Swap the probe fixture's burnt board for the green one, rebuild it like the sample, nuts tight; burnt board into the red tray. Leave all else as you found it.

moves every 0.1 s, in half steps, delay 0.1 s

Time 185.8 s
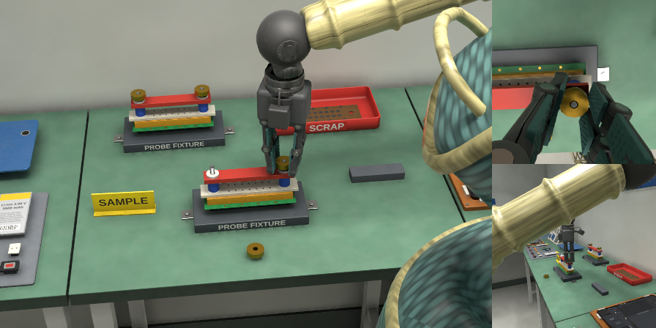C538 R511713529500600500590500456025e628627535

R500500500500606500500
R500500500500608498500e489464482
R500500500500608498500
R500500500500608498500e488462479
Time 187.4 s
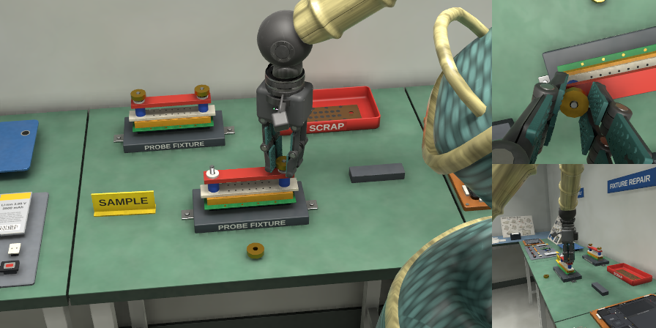C538 R511713529499600500421499561025e606587505

R502500500501610496512e438450433
R502500500501530496500
R500498500500436498500e531526537
R500500500500390500500e558550567
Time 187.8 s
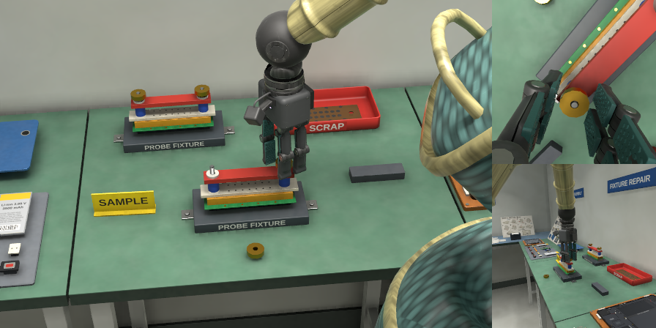C538 R511713529500600500436500577037e603584501

R500500502500380500500
R498500498500380500500e553560564
R498500498500380500500
R500502500500384500500e542562555
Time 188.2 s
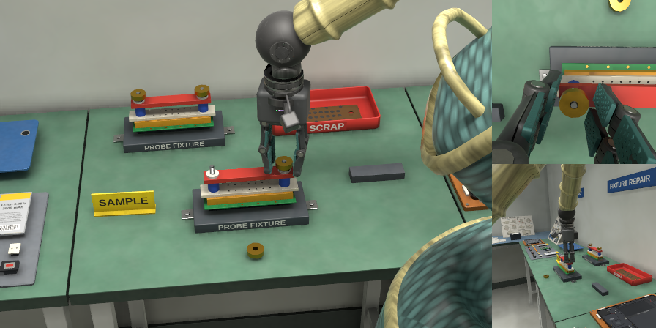C538 R511713529500600500400500497037e614596515

R500500500500386500500
R498500500498388500500e532556543
R498500498498390500500
R500502500500392500500e524550535
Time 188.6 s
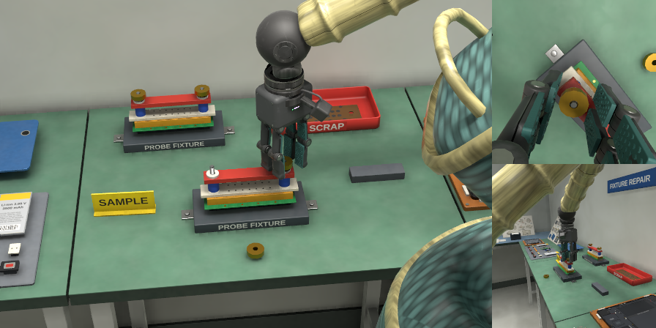C538 R511713529500600500435500424037e621608524

R500500500500392500500
R500500500500392500500e519546528
R498500498500392500500
R498500498500392500500e513542525
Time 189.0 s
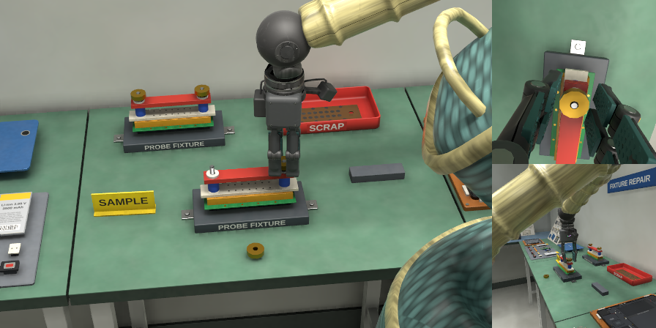C538 R511714529500600500511500401037e625618530

R498498500500392500500
R500500500500392500500e512540521
R500500498498394500500
R500500500498396500500e509536516
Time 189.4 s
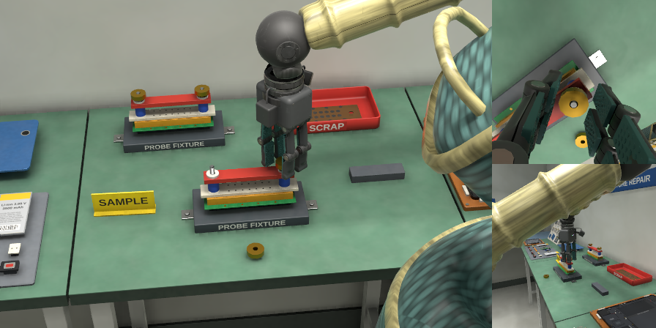C538 R511713529500600500580500440037e627626535

R498500500500396500500
R498502500500396500500e505532515
R500500498500396500500
R500500498500396500500e507530514
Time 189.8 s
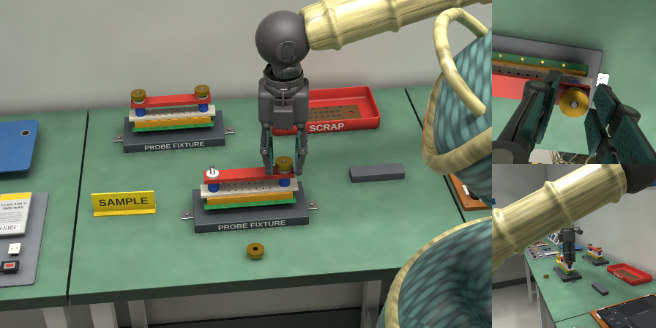C538 R511713529500600500599500514037e628633538

R500500500500396500500
R498500500500396500500e506528511
R500500500500398500500
R500500500500432500500
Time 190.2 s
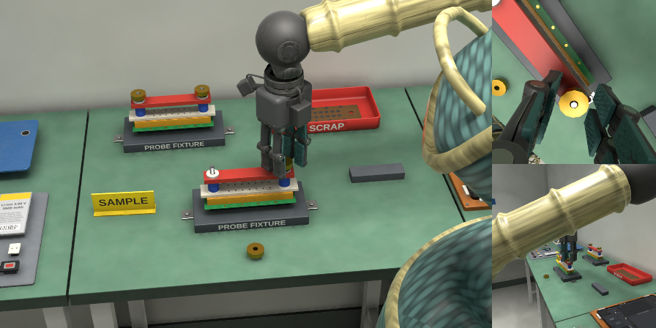C538 R511713529500600501561499579037e630638540

R498498500500472500500
R498500498
hold
hold
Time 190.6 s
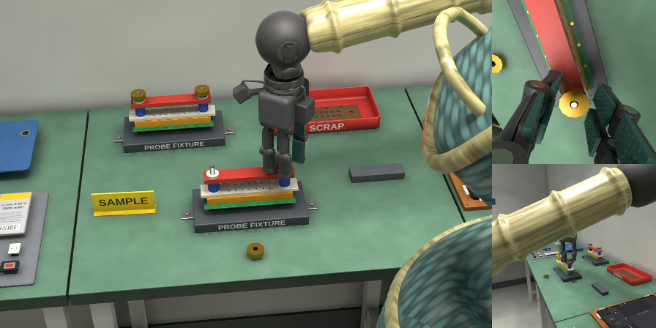C538 R511713529500600501551499586037e629639540

hold
R500498500500516500482
R500498500500536500500e500498498
R498500500500564500500
R500500500500590500500e497482493
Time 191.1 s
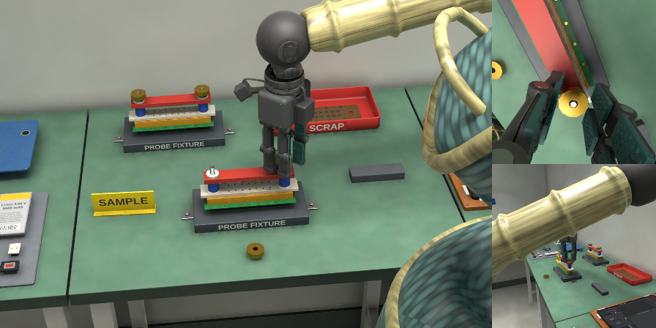C538 R511713529500600500566500575026e629638539

R500500500500602500500
R500500500500604500500e496472489
R500500500500604500490
R500500500500604500500e495472487
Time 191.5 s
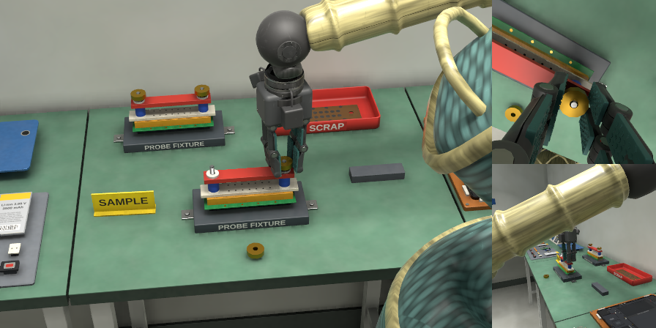C538 R511713529500600500600500509026e629632537

R500500500500604500500
R500500500500606498500e493470486
R500500500500606498500
R500500500500608498500e489466484
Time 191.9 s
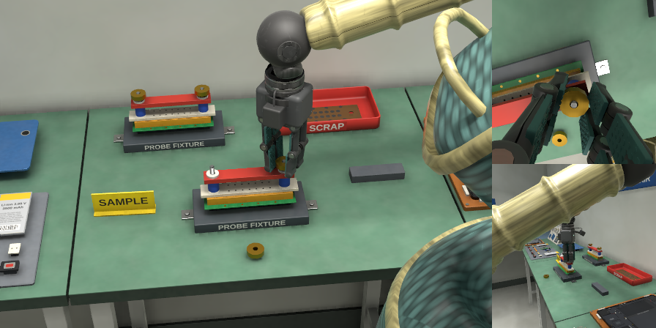C538 R511713529500600500577500436025e627625534

R500500500500608498500
R500500500500608498500e488460479
R500500500500608498500
R500500500500608498500e484460476
